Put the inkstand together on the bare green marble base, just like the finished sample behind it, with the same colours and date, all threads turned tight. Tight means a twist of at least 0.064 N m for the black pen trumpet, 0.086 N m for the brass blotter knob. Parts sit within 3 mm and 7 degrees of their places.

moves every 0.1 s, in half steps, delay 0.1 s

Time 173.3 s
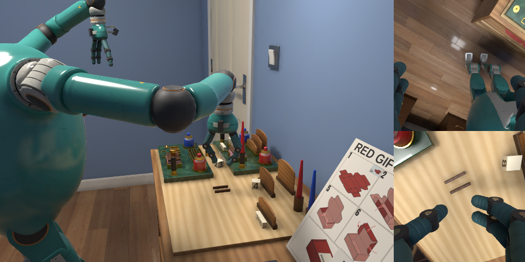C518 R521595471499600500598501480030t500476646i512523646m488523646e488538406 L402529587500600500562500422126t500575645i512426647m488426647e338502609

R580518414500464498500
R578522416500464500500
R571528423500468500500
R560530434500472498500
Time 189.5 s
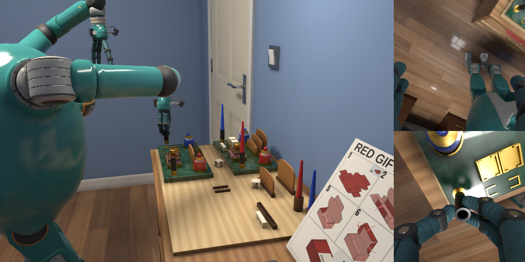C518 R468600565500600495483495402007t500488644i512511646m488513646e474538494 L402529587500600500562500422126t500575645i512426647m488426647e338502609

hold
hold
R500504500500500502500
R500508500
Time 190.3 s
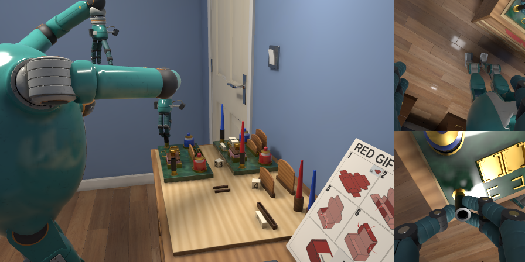C518 R468603565498600496483495402007t500488644i512511646m488513646e474539494 L402529587500600500562500422126t500575645i512426647m488426647e338502609

hold
R500504500
hold
hold
R500504500500514500500
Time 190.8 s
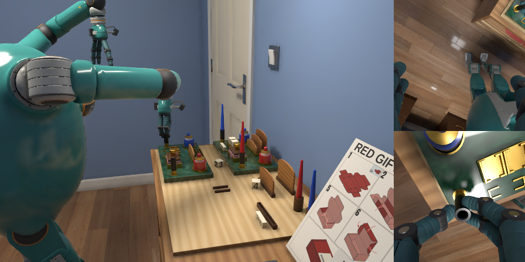C518 R468603565498600496483495402007t500488644i512511645m488513646e474539494 L402529587500600500562500422126t500575645i512426647m488426647e338502609

R500504500500530500500
R500502500500536500500
R500502500500536500500
R500504500500536500500
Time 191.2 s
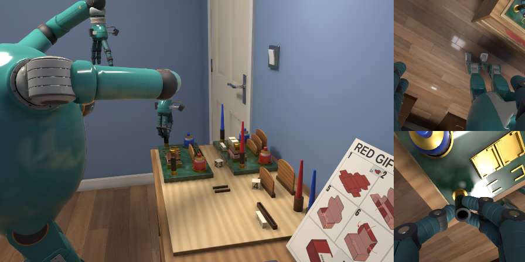C518 R468603565498600496463496407007t500488644i512511645m488513646e474540493 L402529587500600500562500422126t500575645i512426647m488426647e338502609

R500504500502542500500
R500502498502568498500
R500502498502594498500e507504491
R498504498502606498500
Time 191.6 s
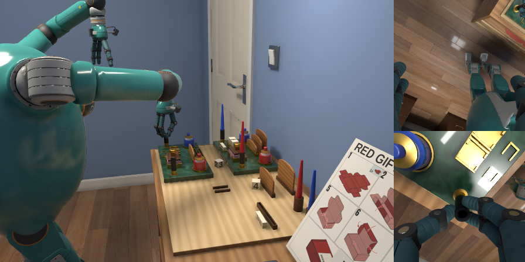C518 R468603565498600498428497431007t500488644i512511645m488513646e475541492 L402529587500600500562500422126t500575645i512426647m488426647e338502609

R498504500500610498500
R498504500500610500500
R496502500500610498500m500485494
R496502500500610498500e502504500
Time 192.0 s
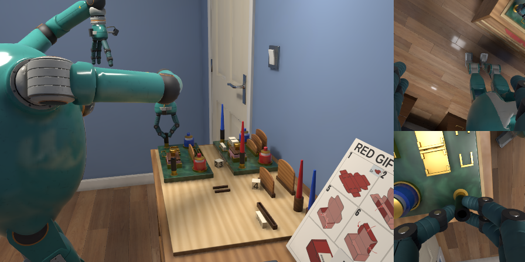C518 R468603564498600500400498504007t500488644i512511645m488513646e476542490 L402529587500600500562500422126t500575645i512426647m488426647e338502609

R496504502500608498500
R496502502500608498500
R496502502500610500500
R496504502500610500500
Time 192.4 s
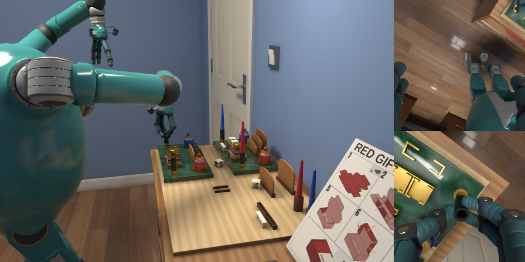C518 R468603564500600500434500575007t500488645i512511645m488512645e476544490 L402529587500600500562500422126t500575645i512426647m488426647e338502609

R496502502500608500500e496508500
R499502504500610500500
R499504504500610502500
R499502504502610500500
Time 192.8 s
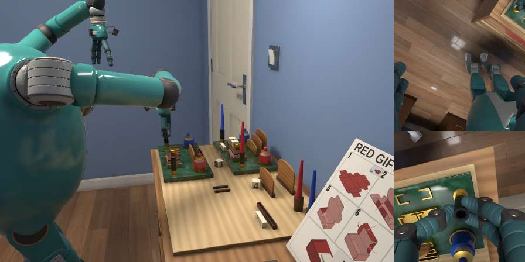C518 R467603564500600500510500599007t500487645i512510645m488512645e475546490 L402529587500600500562500422126t500575645i512426647m488426647e338502609

R499502504500610500500i500491497m500487495
R499502504500610500500e496510500
R499502504500608500500
R500502504500610500500
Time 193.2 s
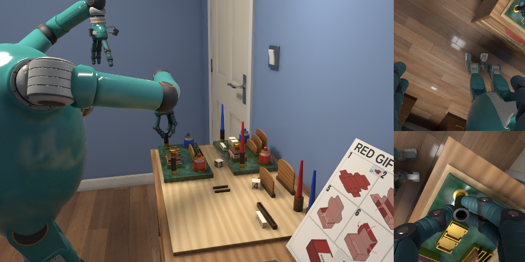C518 R467604564500600500579500561007t500487645i512510645m488512646e474549490 L402529587500600500562500422126t500575645i512426647m488426647e338502609

R500502504502610500500
R500502504502610500500t500515493i500492497m500488495
R500502504500608500500e492510503
R500502504500608500500
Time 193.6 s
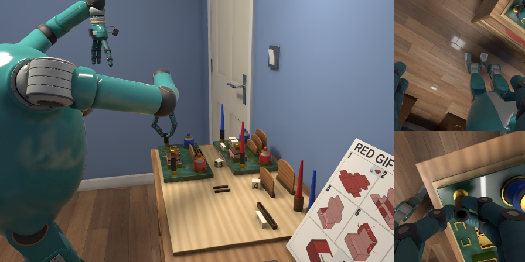C518 R467604564500600500599500484007t500487645i512511645m488512646e472552491 L402529587500600500562500422126t500575645i512426647m488426647e338502609

R500502504500610500500i500492497
R500502502500610502500
R500502502500602502500
R500502502500564500500
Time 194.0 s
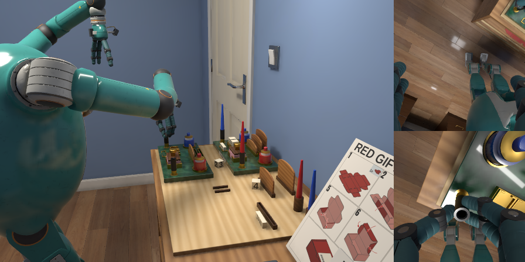C518 R467604565500600500557500418007t500488645i512511646m488512646e470555491 L402529587500600500562500422126t500575645i512426647m488426647e338502609

hold
hold
hold
Rt500507497i500496498m500494497
R498502502500492500500t500499500i500499500m500499500
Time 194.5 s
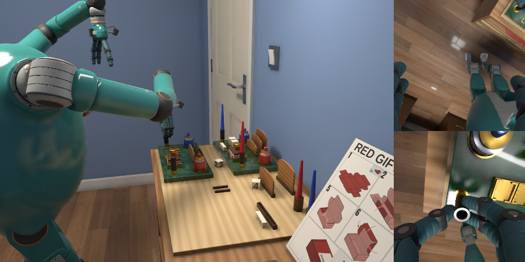C518 R467604565500600500541500409007t500488644i512511646m488513646e469557492 L402529587500600500562500422126t500575645i512426647m488426647e338502609

R498502500500454500500t500498500i500501500m500501500e508488497
R498502498500412500500t500497500i500502500m500502500
R498502498500394500500t500496500i500503500m500504500
R498502498500390500500t500495500i500505500m500505500
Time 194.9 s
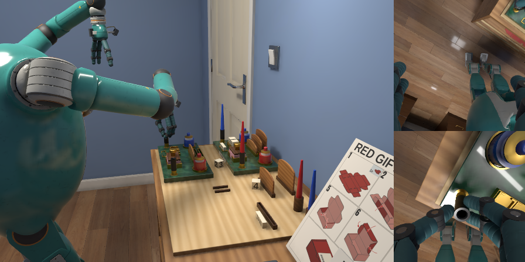C518 R467604565500600500576499435012t500485645i512514646m488514646e471555491 L402529587500600500562500422126t500575645i512426647m488426647e338502609

R500500500500390500500i500506500m500506500
R500500498500390500500i500504500m500503500e510480497
R501500496500392500500t500498501m500501501
R502498498500392500500
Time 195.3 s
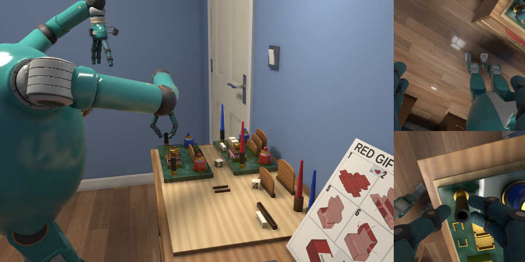C518 R467604564501600500599499511022t500481645i512519646m488520646e473552491 L402529587500600500562500422126t500575645i512426647m488426647e338502609

R500500498500390500500
R502500498500390500500
R502500498500390500500
R502500500500390500500
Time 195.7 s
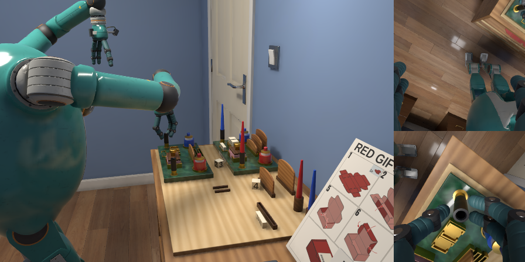C518 R467604564501600500559500581023t500479646i512519646m488519647e474549490 L402529587500600500562500422126t500575645i512426647m488426647e338502609

R502500500500390500500e506482501
R502502500498390500500
R502500500500390500500
R502500502500390500500
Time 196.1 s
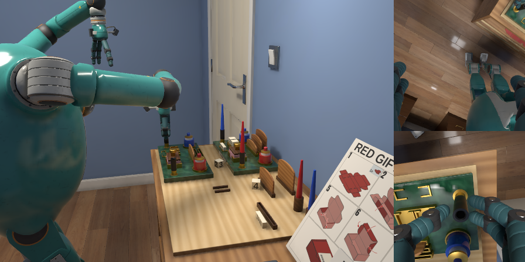C518 R467604564500600500480500598023t500479646i512519646m488519647e475546490 L402529587500600500562500422126t500575645i512426647m488426647e338502609

R502500500500390500500
R500500500500390500500
R500500502500390500500e502486502
R500500504500390500500
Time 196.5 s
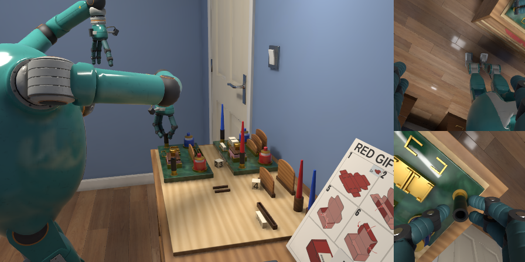C518 R467604564500600500415500552023t500479646i512519646m488519647e476544490 L402529587500600500562500422126t500575645i512426647m488426647e338502609

R500500502500390500500
R500502500500392500500
R500500502500392500500
R500500502500390500500
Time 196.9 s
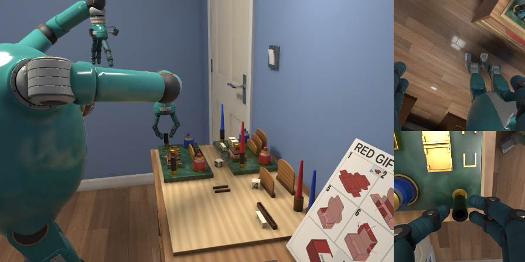C518 R468604564500600500404500472023t500479646i512519646m488519647e476542491 L402529587500600500562500422126t500575645i512426647m488426647e338502609

R498500502500390500500e500486502
R498500500500390500500
R500500500500390500500
R498500500502398500500
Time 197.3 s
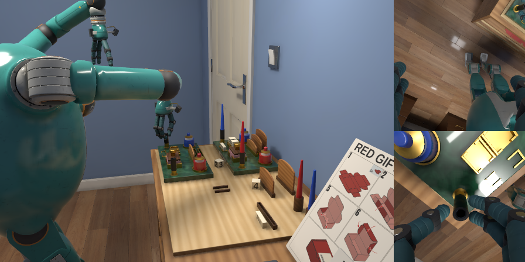C518 R467604565500600499456499410023t500479646i512519646m488519647e476540491 L402529587500600500562500422126t500575645i512426647m488426647e338502609

R498500500502436500500
hold
hold
hold
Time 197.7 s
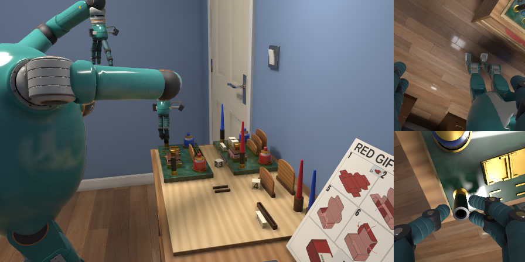C518 R467604565500600500493500400023t500479646i512519646m488519647e476540491 L402529587500600500562500422126t500575645i512426647m488426647e338502609

Rt500506500i500496501m500494500
hold
Ri500496500
R500500500500510500500t500504500i500494500m500496500
R502500500500548500500t500507497i500494498m500495498
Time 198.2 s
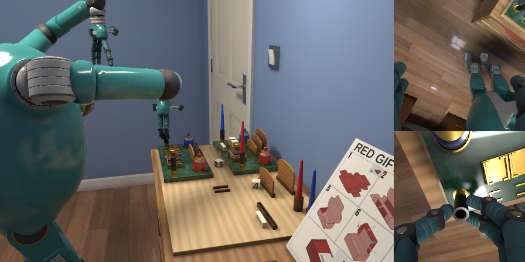C518 R467604565500600500491500400013t500485646i512516647m488514647e476540491 L402529587500600500562500422126t500575645i512426647m488426647e338502609

R502500500500586500500t500513494i500490496m500490496e498500502
R502500500500604500500t500516492i500489495m500488495
R502500500500610500500t500514494i500491496m500490496
R502500498500610500500t500514494i500490496
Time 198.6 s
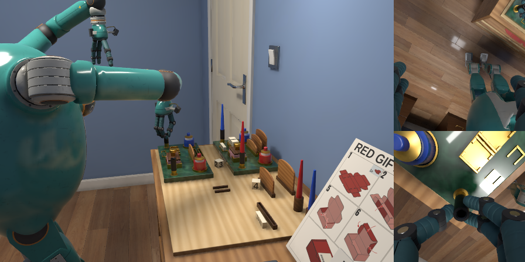C518 R468604565500600500434500425008t500487645i512513646m488511646e476540491 L402529587500600500562500422126t500575645i512426647m488426647e338502609

R500498498500610500500m500491496
R500498496500610500500i500489496e502502500
R500498496500610502500
R498498498500608502500
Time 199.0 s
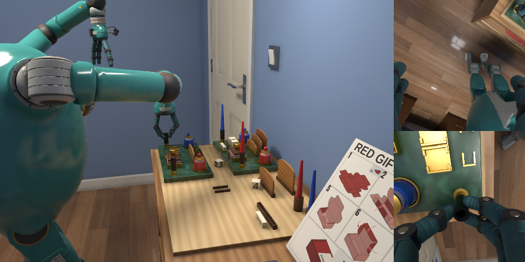C518 R468604564501600500400501499008t500487645i512513646m488511646e476542491 L402529587500600500562500422126t500575645i512426647m488426647e338502609

R498498498500610500500
R496498499500610500500
R496498499500610500500e500506498
R496498499500610500500t500513494i500490496m500492497
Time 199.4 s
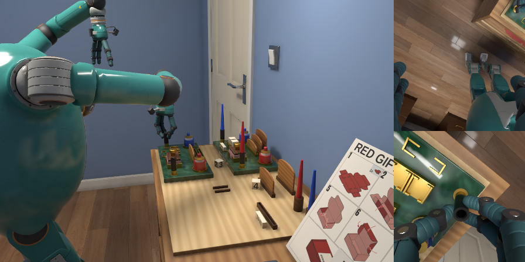C518 R468604564500600500431500573007t500487645i512513646m488511646e476544490 L402529587500600500562500422126t500575645i512426647m488426647e338502609

R496498500500608502500
R496498500500608502500
R494498501500610500500
R494498503500610500500e498506500
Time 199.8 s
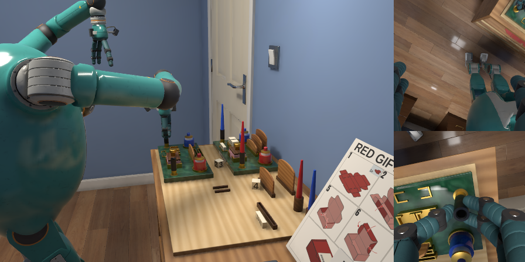C518 R468604564500600500507500600008t500487645i512513646m488511646e475546490 L402529587500600500562500422126t500575645i512426647m488426647e338502609

R496498502500608500500
R497498504502608500500
R497498504502610500500
R497498504500610500500i500491496
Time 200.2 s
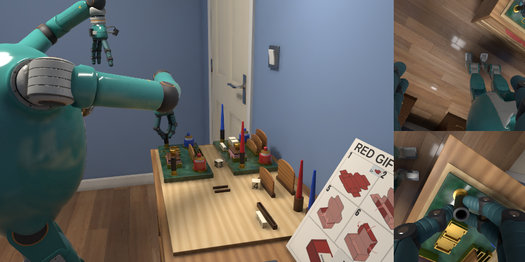C518 R467604564500600500578500563008t500487645i512512646m488511646e474549490 L402529587500600500562500422126t500575645i512426647m488426647e338502609

R499498506500610500500t500513495m500492497
R499498506502610500500e492508503
R499498506502610500500
R501498506500608500500
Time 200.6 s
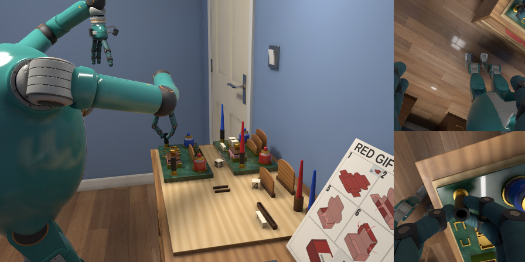C518 R467604564500600500599500485008t500487645i512513646m488511646e473552490 L402529587500600500562500422126t500575645i512426647m488426647e338502609

R501498506500610500500t500511495m500492497
R502498504502610500500t500510495m500493497
R502498504502602500500t500509496i500491497e494510501
R502498502500564500500i500492497m500494498
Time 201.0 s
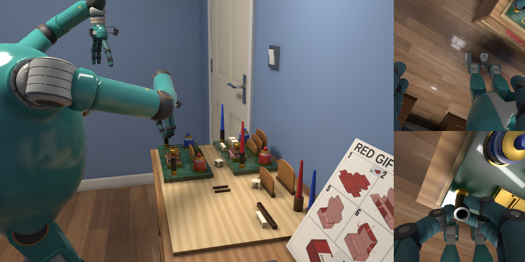C518 R467604565500600500557500418008t500488645i512513646m488511646e470556491 L402529587500600500562500422126t500575645i512426647m488426647e338502609

hold
R502498502500504500500i500491497
Rm500493497
Rt500507497i500493498m500495498
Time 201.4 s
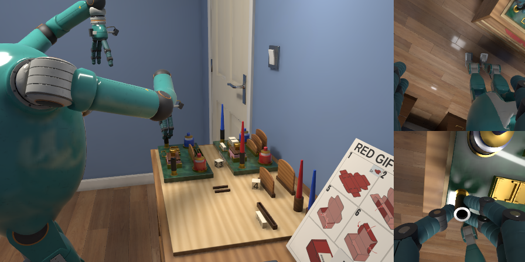C518 R467604565500600500540500408008t500488645i512513646m488512646e470556491 L402529587500600500562500422126t500575645i512426647m488426647e338502609

Rt500502499i500498499m500498499
R500498502500490500500t500499500i500501500m500501500
R500498500500452500500t500498500i500502500m500502500
R500498500502412500500t500497500i500503500m500503500
R500500498502394498500t500496500i500504500m500504500
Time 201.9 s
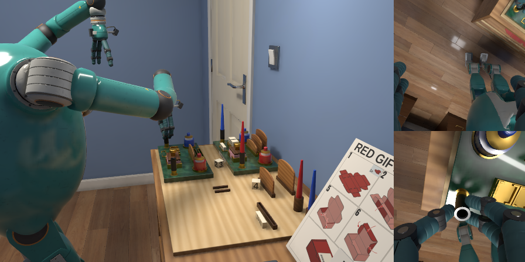C518 R467604565500600500553500415011t500486645i512516647m488514647e470555491 L402529587500600500562500422126t500575645i512426647m488426647e338502609

R500502498500390498500t500495500i500505500m500506500
R500500498498390500500t500495500i500503500m500506500e512480499
R500500498498390500500m500503500
R500500498500390500500
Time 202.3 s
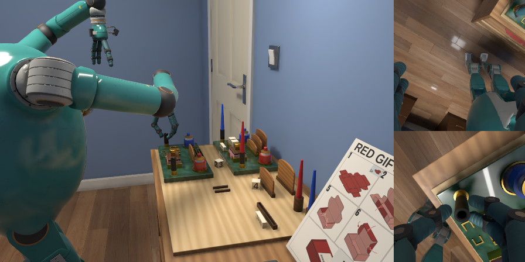C518 R467604564500600500598500480021t500481645i512520647m488519647e472552491 L402529587500600500562500422126t500575645i512426647m488426647e338502609

R500498498500390500500
R502500498500392500500
R502502498500390500500e508484497
R502500498500390500500
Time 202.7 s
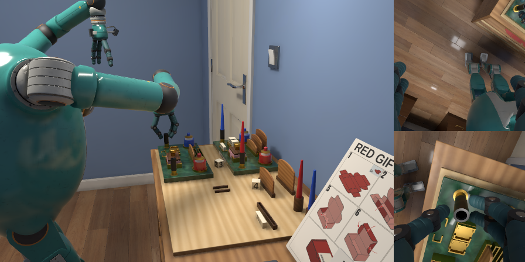C518 R467604564500600500581500559024t500479645i512520647m488520647e474549490 L402529587500600500562500422126t500575645i512426647m488426647e338502609

R502498500500390500500
R502500500500390500500
R502500500500390500500
R502500500500392500500
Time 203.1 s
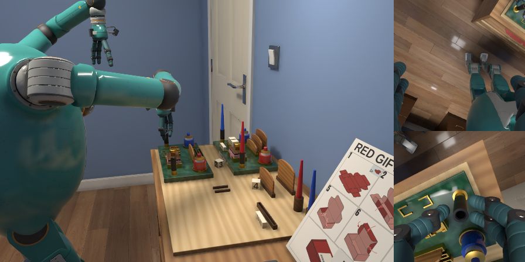C518 R467604564500600500511500599024t500479645i512520647m488520647e475547490 L402529587500600500562500422126t500575645i512426647m488426647e338502609

R502500500500392500500e504484501
R502500500500390500500
R500500502500390500500
R500500502500390500500
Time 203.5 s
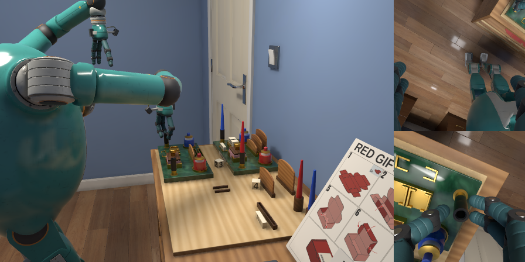C518 R468604564500600500435500576024t500479645i512520647m488520647e476544490 L402529587500600500562500422126t500575645i512426647m488426647e338502609

R500500502500390500500
R500500502500390500500
R500500502500390498500e500486504
R500500502500390498500
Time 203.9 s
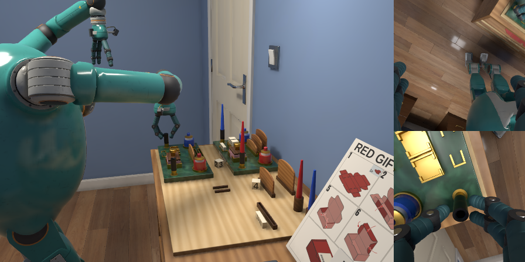C518 R468604564500600500400500503024t500479645i512520647m488520647e476543490 L402529587500600500562500422126t500575645i512426647m488426647e338502609

R500498502500390500500
R498500500500390500500
R498500500500392500500
R498500500500390500500
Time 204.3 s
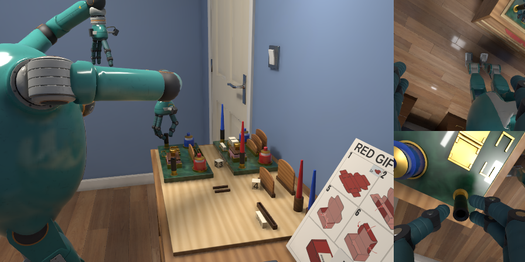C518 R468604565500600500430500428024t500479645i512520647m488520647e476541491 L402529587500600500562500422126t500575645i512426647m488426647e338502609

R498500500500398500500e500490502
R498500500500436500500
hold
hold
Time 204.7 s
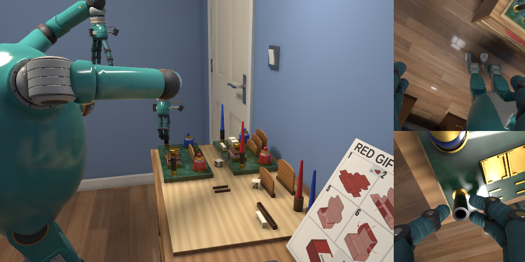C518 R467604565500600500491500400024t500479645i512520647m488520647e476539491 L402529587500600500562500422126t500575645i512426647m488426647e338502609

hold
Rt500504500i500495500m500496500
Rm500495500
Rt500504500i500494500m500495500
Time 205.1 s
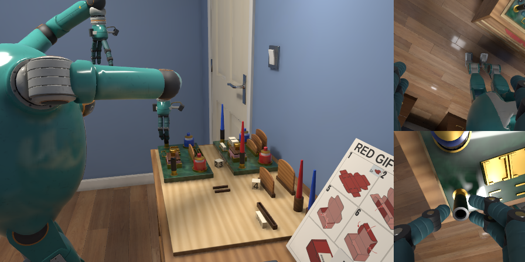C518 R467604565500600500492500400021t500481645i512518647m488519647e476539491 L402529587500600500562500422126t500575645i512426647m488426647e338502609

R502500500500510500500t500504500i500494500m500495500
R502500500500548500500t500504500m500495500
R502500500500586500500t500506498i500495498m500495498
R502500500500606500500t500514494i500489495m500489496
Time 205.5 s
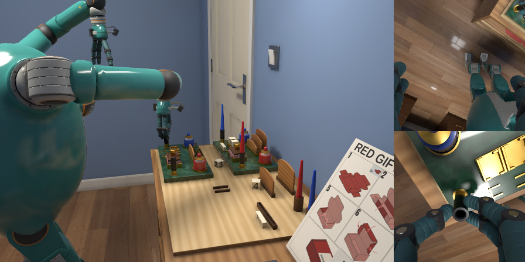C518 R467604565500600500468500405012t500484646i512513647m488513647e476539491 L402529587500600500562500422126t500575645i512426647m488426647e338502609

R502500500500608500500t500519491i500485493m500486494e500502500
R500500498500610500500t500514493i500489495m500490496
R500500498500610500500t500515493i500488495
R500500498500610500500m500491496
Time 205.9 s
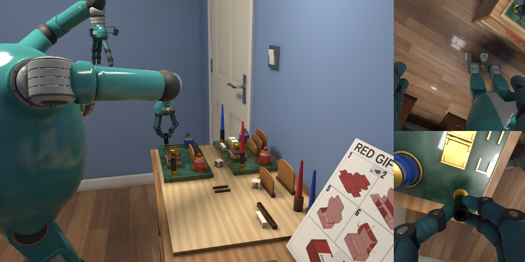C518 R468604565500600500409500459008t500486645i512512646m488511646e476541491 L402529587500600500562500422126t500575645i512426647m488426647e338502609

R500498498500608500500
R498498498500610500500e502504498
R498498498500610500500
R498498498500610500500
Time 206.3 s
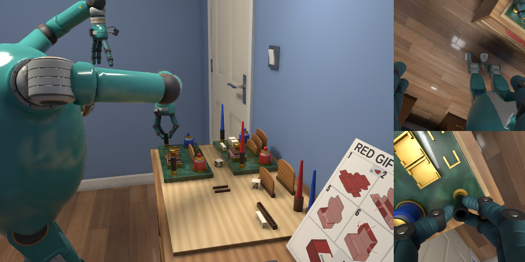C518 R468604564500600500408500539008t500487645i512512646m488511646e476543491 L402529587500600500562500422126t500575645i512426647m488426647e338502609

R498498498500610500500
R496498499500610500500
R496498499500608500500e500504498
R496498500500610500500
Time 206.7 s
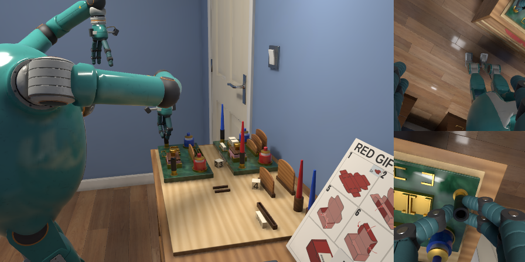C518 R468604564500600500466501594008t500487645i512512646m488511646e475545490 L402529587500600500562500422126t500575645i512426647m488426647e338502609

R496498500500610500500
R496498500502610500500
R496498502502608500500
R496498502500608502500
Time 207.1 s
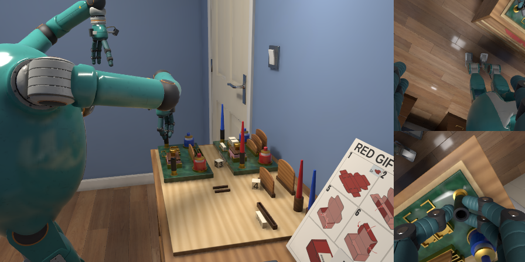C518 R467604564501600500546500589008t500487645i512512646m488511646e475547490 L402529587500600500562500422126t500575645i512426647m488426647e338502609

R496498502500610502500e494508503
R497498504500610500500
R499498504500610500500
R499498504500610500500
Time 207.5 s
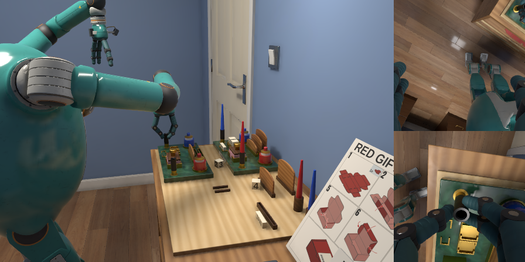C518 R467604564500600500596500526008t500487645i512512646m488511646e474550490 L402529587500600500562500422126t500575645i512426647m488426647e338502609

R499498504500610500500
R500498504502610500500e494510503
R500498504502610500500
R500498504500610500500
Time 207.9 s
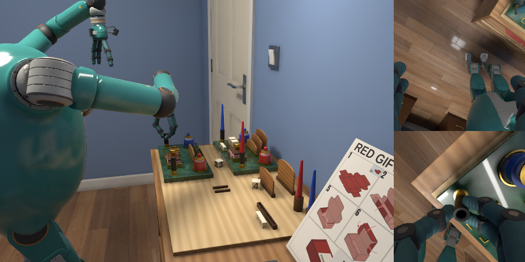C518 R467604564500600500585500447008t500487644i512512646m488511646e472553491 L402529587500600500562500422126t500575645i512426647m488426647e338502609

R502498504500602500500
R500498502500564500500t500513494i500488495m500492497
hold
R500498502500504500500t500511495i500490496m500494497
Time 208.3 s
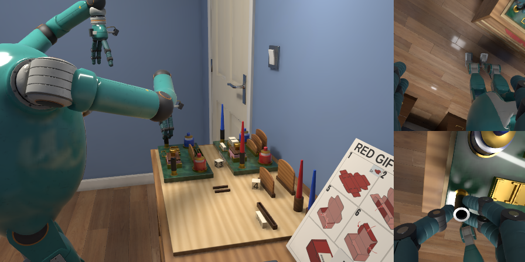C518 R467605565500600500540500409008t500487644i512512646m488511646e470556491 L402529587500600500562500422126t500575645i512426647m488426647e338502609

Rt500508496i500492497m500495498
Rt500506498i500494498m500496499
Rt500502499i500498499m500498499
R500498500500490500500t500499500i500501500m500500499
R500498500500452500500t500498500i500502500m500501500
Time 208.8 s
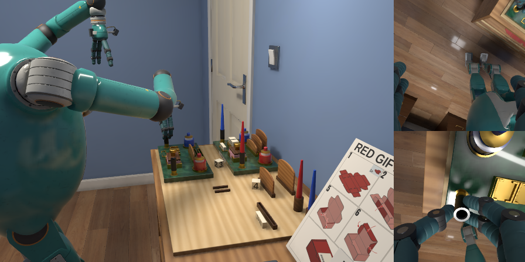C518 R467604565500600500540500408009t500486645i512513647m488512646e470556491 L402529587500600500562500422126t500575645i512426647m488426647e338502609

R500498500500412500500t500497500i500502500m500503500e512482497
R500500498502396500500t500496500i500503499m500504500
R500500498500392500500t500496500i500505499m500506500
R500502498500390500500t500496500i500504500m500506500
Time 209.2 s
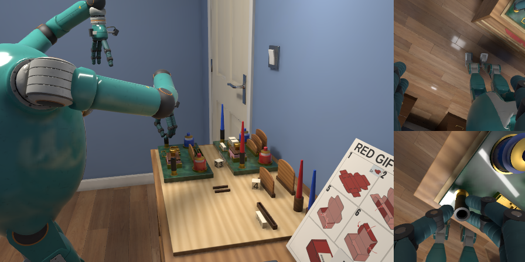C518 R467604565500600500582500443015t500483645i512516647m488515646e472554491 L402529587500600500562500422126t500575645i512426647m488426647e338502609

R502500498500390500500m500503500
R501500496500390500500e510480497
R500500496500390500500
R500500498500392500500
